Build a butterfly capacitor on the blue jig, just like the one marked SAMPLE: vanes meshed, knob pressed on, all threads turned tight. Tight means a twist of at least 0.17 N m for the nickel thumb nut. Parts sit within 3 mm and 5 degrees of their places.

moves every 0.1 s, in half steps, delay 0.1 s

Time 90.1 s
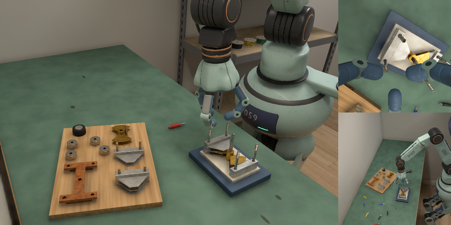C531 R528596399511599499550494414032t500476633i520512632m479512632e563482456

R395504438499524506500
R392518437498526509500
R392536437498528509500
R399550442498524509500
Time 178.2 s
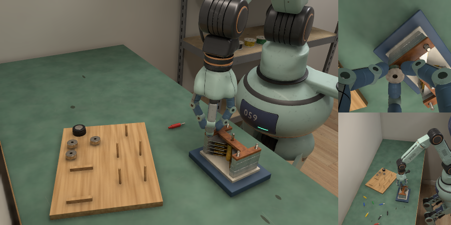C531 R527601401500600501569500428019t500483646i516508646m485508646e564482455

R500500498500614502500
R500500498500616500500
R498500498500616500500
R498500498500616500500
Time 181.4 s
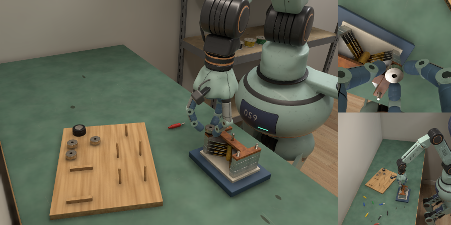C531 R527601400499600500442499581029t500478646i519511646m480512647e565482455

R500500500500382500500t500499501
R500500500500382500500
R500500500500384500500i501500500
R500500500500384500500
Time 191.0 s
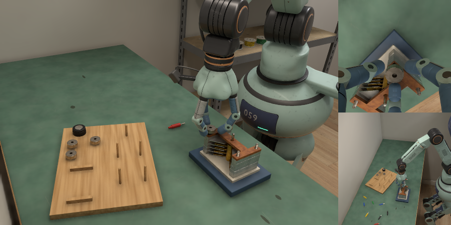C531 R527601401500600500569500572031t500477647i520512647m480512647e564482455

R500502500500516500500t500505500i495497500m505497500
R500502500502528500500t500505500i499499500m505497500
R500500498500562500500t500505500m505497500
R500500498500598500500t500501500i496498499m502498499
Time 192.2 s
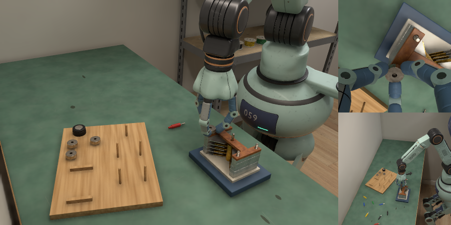C531 R527601400500600500542500409019t500482647i516508647m486509646e564482455

R500498500500618500500
R500498500500616498500
R500498498500620498500
R500498498500618500500
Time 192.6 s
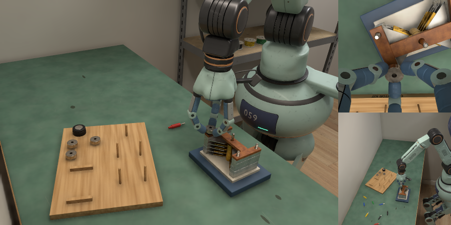C531 R527601400500600500456500410019t500482647i516508647m485509646e564482455

R500498498500618500500
R500498500500618500500
R500498500500618500500i489494495m510493495
R500498498500618500500
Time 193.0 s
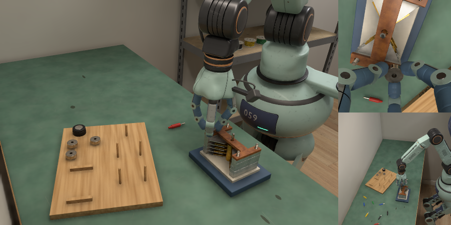C531 R527601400500600500402500479019t500482647i515509647m485509646e564482455

R500498498500616500500
R500498498500616500500
R500498498500620500500
R500498498500618500500
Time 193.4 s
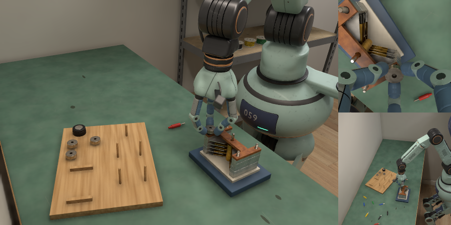C531 R527601400501600500422500563019t500483647i515509647m484509647e564482455

R500498498500618502500
R500498498500620502500
R500498498500620500500i490492494m511492494
R500498498498610500500
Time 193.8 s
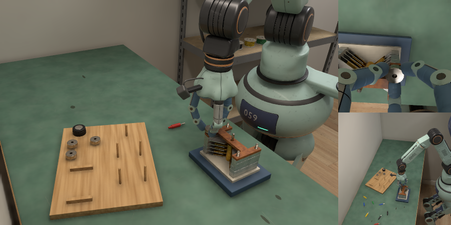C531 R527601400500600500501500600019t500483646i515509647m485509647e564482455

R500498498500570500500
R500498498500524500500
hold
hold
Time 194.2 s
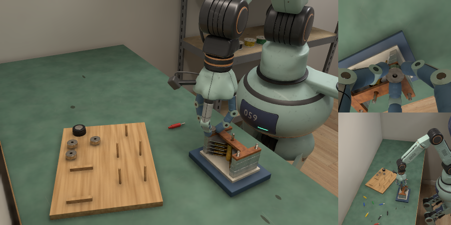C531 R527601400500600500542500591019t500483646i516509647m485509647e564482455

R500500500500500500500
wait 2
Rm509491494
R500500498500498500500t500505498i493496497m506494497
R500498498500494500500t500501500i499499500m501499500
R500496498500490500500t500498500i501501500m498501500
R500498498500482500500t500496500i503501500m497502500
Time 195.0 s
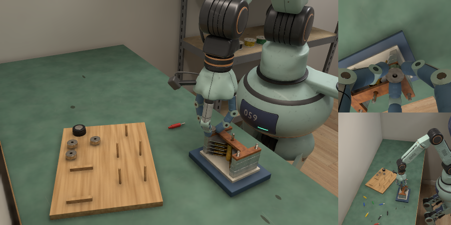C531 R527601400500600500540500592020t500483647i516509648m485510647e564482455

R500500500500464500500t500494499i505502499m495502499
R500500500500426500500t500495500
R498500500500394500500i502501499
R498500500500384500500m499500500
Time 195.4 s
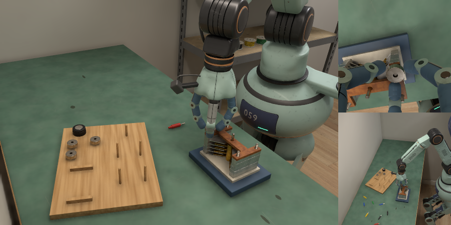C531 R527601400500600500509500600030t500477646i520511647m481512647e564482455

R500500502498382500500
R500500502498382500500
R500500500500382500500
R500500500500382500500
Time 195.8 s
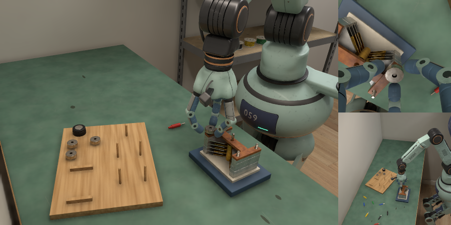C531 R527601400500600500428500569031t500476647i521512647m479512647e565482455

R500500500500384500500
R500500500500384500500
R500500500500382500500
R500500500500382500500
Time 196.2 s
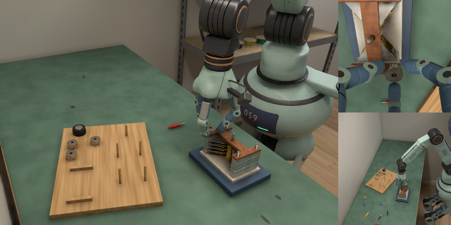C531 R527601400500600500401500488031t500476647i521512647m479512647e564482455

R500500500500382502500
R500500500500382502500
R500500500500382500500
R500500500500380500500
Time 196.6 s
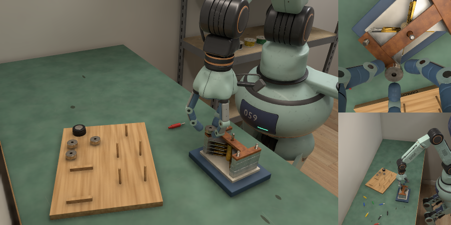C531 R527601400499600500447500415031t500476647i521512647m479512647e565482455

R500500500500380500500
R500500500500382500500
R500500500500384500500
R500500500500382502500
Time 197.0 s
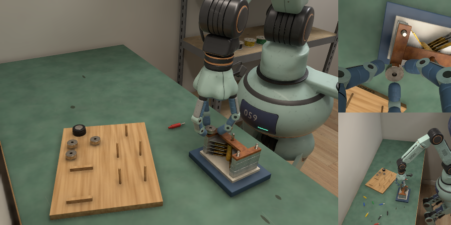C531 R527601400500600500535500406031t500476647i521512647m479512647e564482455

R500500500500382502500
R500500500500384500500
R500500500500382500500
R500500500500380502500
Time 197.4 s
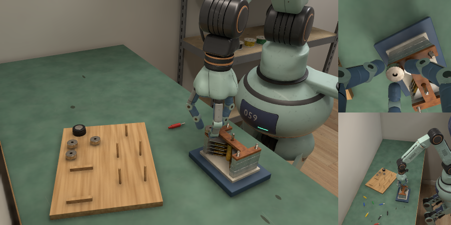C531 R527601400500600500594500467031t500476647i521512647m479512647e564482455

R500500500500382502500
R500502500500384500500
R500502500500402500500
R500502500500448500500
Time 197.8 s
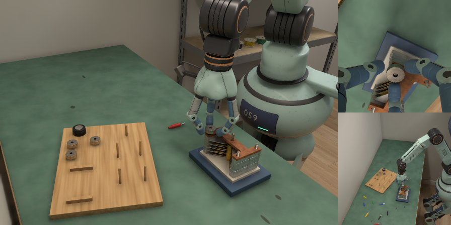C531 R527601400500600500584500555031t500476647i521512647m479512647e564482455

R500500502500484500500
hold
R500500500
Rt500505500i496498500m504498500
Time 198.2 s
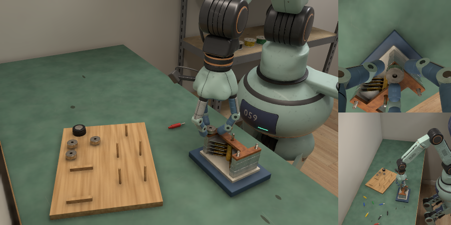C531 R527601401500600500569500572031t500476647i521512647m479512647e564482455

R500500498500504500500
R500500500500510500500t500505500i496498500m504498500
R502502500500518500500t500505500i495498500m504498500
R500500500500536500500t500505500i496498500m504498500
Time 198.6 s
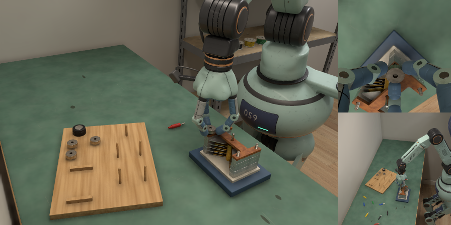C531 R527601400500600500573500569023t500481647i517510647m483510647e564482455

R500500500500574500500t500500499i499500500m505497500
R500500500500606500500t500503498i496498498m503498498
R502500500500616500500t500506497i491497496m506495496
R500500500500618500500t500510497i487495494m510493494
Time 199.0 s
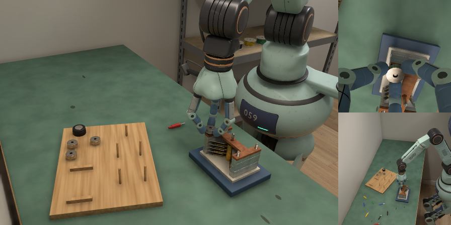C531 R527601400500600500599500515021t500482646i517508647m485510647e564482455

R500500500500620498500t500510496i486495494m510492494
R500500500500618498500
R502500498500618500500i487496494
R502500498500618500500
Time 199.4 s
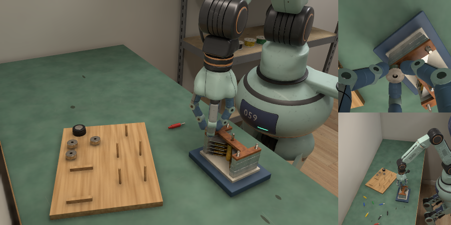C531 R527602401500600500573500431019t500483647i516508647m485509646e564482455

R500500498500618500500
R500500498500620500500
R500500498500618498500
R500500498500618498500
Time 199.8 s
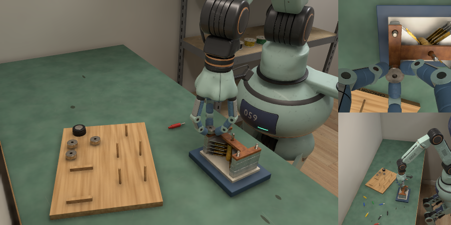C531 R527602401500600500492500400019t500483647i516508647m485509646e564482455

R500500498500618500500
R500498498500620500500
R500498498498620500500i488497494
R498500498500620500500
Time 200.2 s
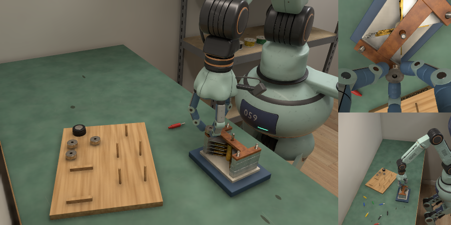C531 R527602400500600500417500445019t500483647i515508646m485509647e564482455

R498500498500618500500
R498498500500618500500
R500498500500618500500
R500500500500620500500
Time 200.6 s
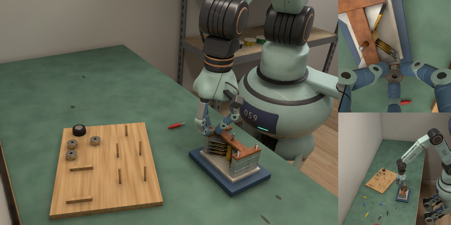C531 R527602400500600500405500531019t500483647i515508646m484508647e564482455

R500498500500616500500
R500498500500616500500
R500498500500618502500
R500498500500620502500
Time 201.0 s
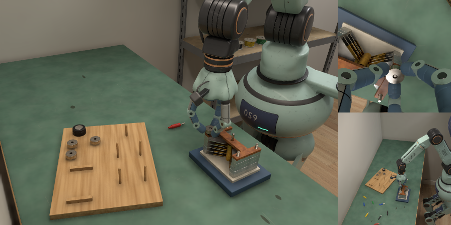C531 R527602400500600500463500593019t500484646i515509646m484509647e564482455

R500498500500620500500
R500498500500602500500
R500498500500556500500
hold
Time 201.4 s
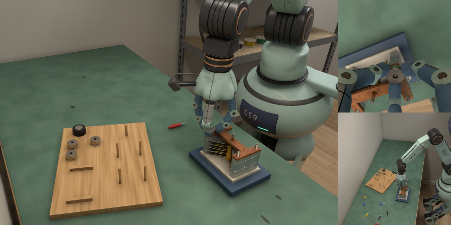C531 R527602400500600500540500592019t500484646i515509646m484509647e564482455

Rt500505498i491498497m508493496
hold
hold
R500498500500496500500t500505498i492498497m507494496
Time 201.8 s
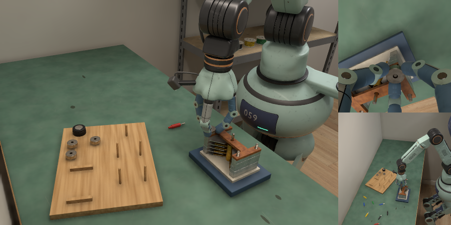C531 R527602400500600500542500591019t500483647i516509647m484509647e564482455

R500498500500492500500t500502499i497499498m503498498
R500496500500486500500t500499500i501500500m500501500
R502496500500472500500t500497500i503501500m498502500
R500496502500436500500t500495500i504502500m496502500
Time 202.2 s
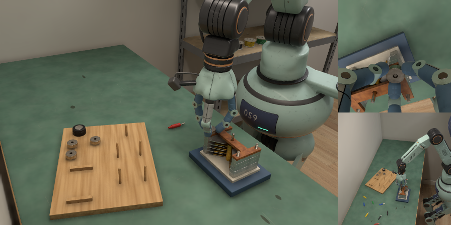C531 R527601400500600500534500594022t500482647i516510647m483510647e564482455

R500498502500402500500t500494500i505502500m496502500
R500500500500388500500t500496500i503501500m497501500
R500502500500384500500m499501500
R498500500500380500500
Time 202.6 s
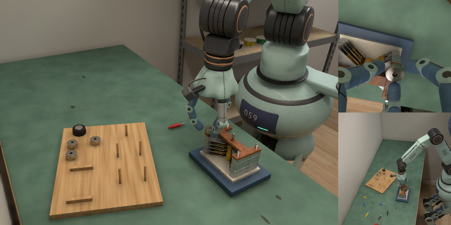C531 R527601400500600500462500593031t500476647i521512647m479512647e565482455

R498500500500380500500
R500500500500382500500
R500500500500382500500
R500500500500380500500
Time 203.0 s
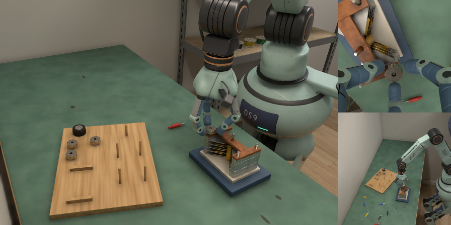C531 R527601400500600500404500528031t500476647i521512647m480512647e564482455

R500500500500382500500
R500500500500384500500
R500500500500382500500
R500500500500384500500
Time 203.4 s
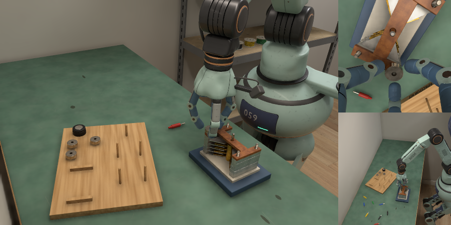C531 R527601400500600500418500442031t500476647i521512647m480512647e565482455

R500500500500380500500
R500500500500382500500
R500500500500382500500
R500500500500382500500
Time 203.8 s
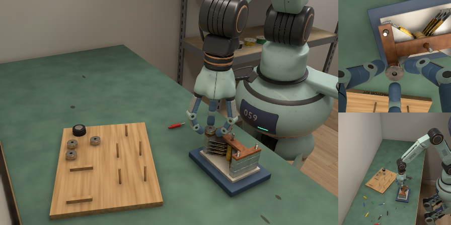C531 R527601400500600500495500400031t500476647i521512647m480512647e565482455

R500500500500382500500
R500500500500380500500
R500500500500384500500
R500500500500380502500
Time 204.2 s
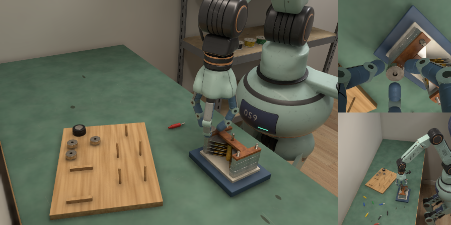C531 R527601400500600500575500434031t500476647i521512647m480512647e564482455

R500500500500384502500
R500500500500382500500
R500500500500380500500
R500502500500384500500
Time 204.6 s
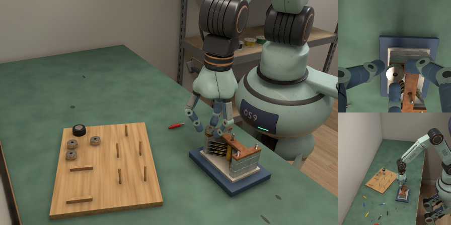C531 R527601400500600500599500517031t500476647i521512647m480512647e564482455

R500504500500390500500
R500502500500432500500
R500500500500474500500
R500500500
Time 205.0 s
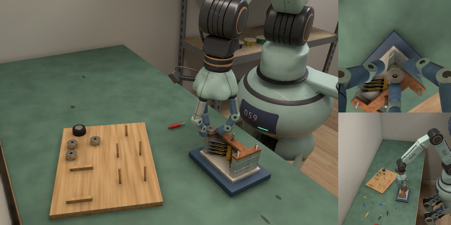C531 R527601400500600500569500573031t500476647i521512647m480512647e564482455

hold
Rt500505500i495497500m505497500
R500502500500504500500
R502502500500510500500t500505500i495497500m505497500
R502502500500516500500t500505500i494497500m501499500
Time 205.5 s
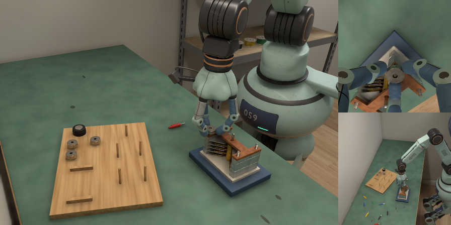C531 R527602400500600500570500571024t500481647i517510647m483510647e564482455

R500500500500526500500t500505500i499500499
R500500500500558500500t500505498i492496496m508495496
R500500500500590500500t500514492i480489487m521488487
R500500502500604500500t500523485i469483477m531482477
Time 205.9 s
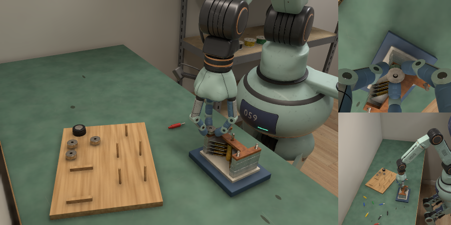C531 R527602400500600500590500544020t500483647i517509647m484509647e564482455

R500500502500606500500t500526484i466482474m532482475
R500498502500608500500
R502498502500608500500t500524485m531484476
R502498500500608500500
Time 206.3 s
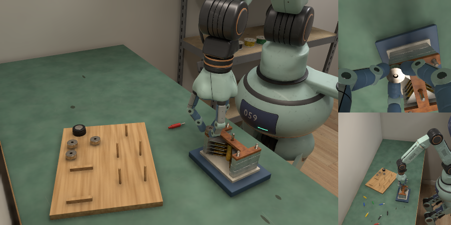C531 R526602400500600500594500465017t500485646i516508646m486507646e564482455

R502498500500608500500m531484477
R502498500500610498500
R502498500500608498500
R502498500500610500500
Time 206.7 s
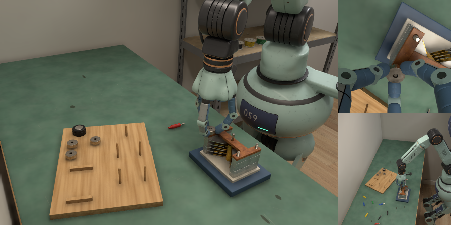C531 R526602401500600500538500408017t500484646i516508646m486507646e564482455

R502498498500608500500
R502498498500606500500
R502498498500608500500
R502498498500608500500
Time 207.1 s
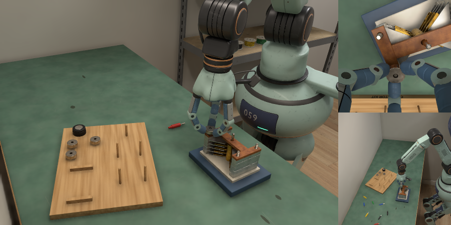C531 R527602401500600500458500409017t500484646i516508646m486508646e564482455

R501498496500602500500
R501498496500586500500
R499498496498568500500
R499498496498558500500
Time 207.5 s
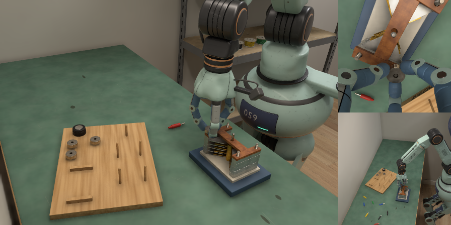C531 R527602401500600501409501458017t500484646i516507646m487508646e564482455

R499496496500556500500
R499496496500556500500
R499498496500554500500i465485475
R499498496500556500500
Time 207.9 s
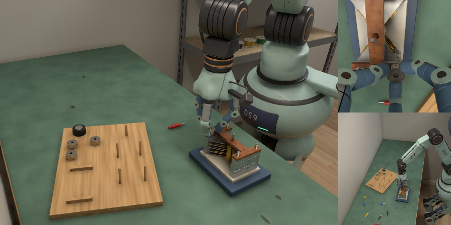C531 R527602401501600500400501499017t500484646i517506646m488509645e564482455

R497496494500556502500
R497496494498558502500
R497498496498554500500i464486474m528482478
R497498496500542500500
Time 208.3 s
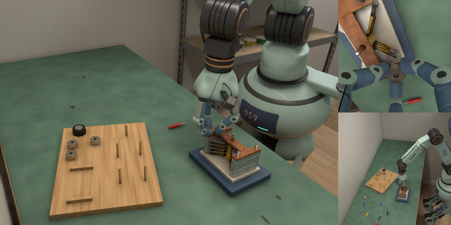C531 R527602401500600500409500541017t500485646i517506646m488510645e564482455

R495496497500526500500
R495496497500520500500t501525484i463487474m527481478
R495498497500520500500
R495498497498518500500
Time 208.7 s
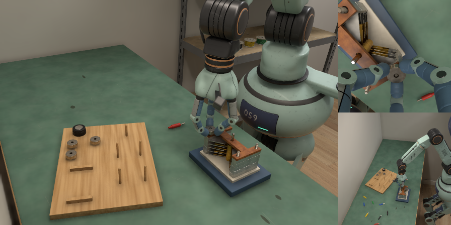C531 R527602401501600501419500558017t500484646i517505646m489511645e564482455

R496496499498518502500t501525485i462489474m527478478
R498496500500518502500t501524485i464491475m528477477
R498498500500518500500t501524485m528476476
R498498502500518500500
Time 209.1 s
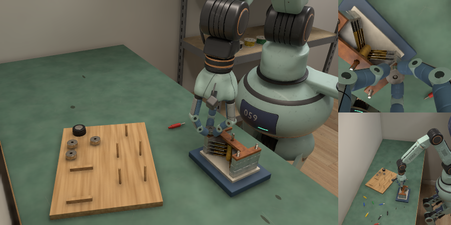C531 R527602400500600500428500569016t500485645i515504646m487512646e564482455

R498498502500518500500t501524485i464493475m527474476
R498498502500518500500
R498496502500522500500t501523485i463495475m526472475
R498496502500534500500t501524485i463496475m526471475
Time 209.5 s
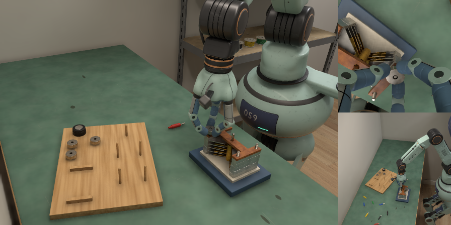C531 R527602400500600500439500579016t500485645i515502645m488513646e564482455

R498498502500546500500t501524485i462498475m525470475
R500498502500540500500t501523485
R500496502500526500500t501523485i462498475m525469475
R501496504500520500500t501523486
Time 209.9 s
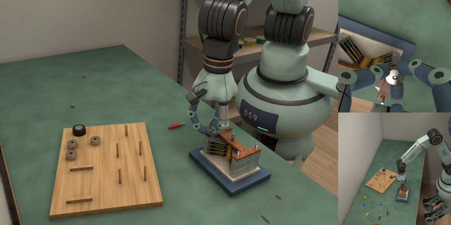C531 R527602400500600500463500593016t500485645i514504645m486512646e564482454

R503498504498518500500t501523486
R503498504498518500500t501523485i463497475
R503498504500522500500t501523485
R502498502500534500500t501524486
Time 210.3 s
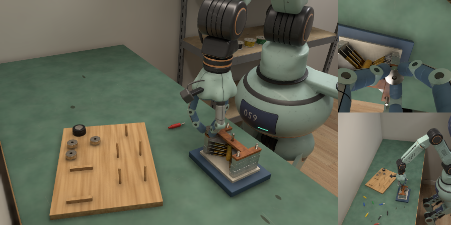C531 R526602400500600500476500597016t500485645i513505645m485511647e564482455

R502500500500494500500t501524486m527470474
Rt501523486i463498476
Rt501523486
R502500502t501523486
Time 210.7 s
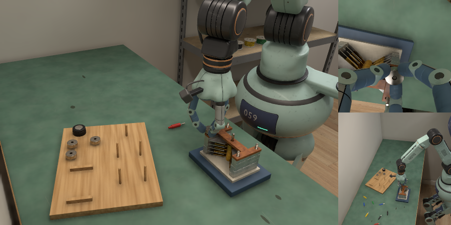C531 R526602400500600500476500597016t500485645i513506645m485511647e564482454

Rt501523486i464498476m527469473
Rt501517491i472494483m525479482
R502498502t500505498i492499497m507492497
Rt500499500i501501500m499501500
R502496502t500497500i502503500m497501500
R502492500t500495500i504505500m495502500
R500480500t500490500i508508500m492502499
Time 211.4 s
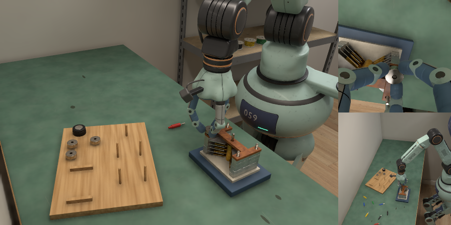C531 R526602400500600500476500597021t500483646i516506646m483513647e564482455

R498466500500498500500i509508500
R488460502500488500500t500494501i506505501m496501500
R472466503500472500500i502501500m499500500
R442482507500444500500
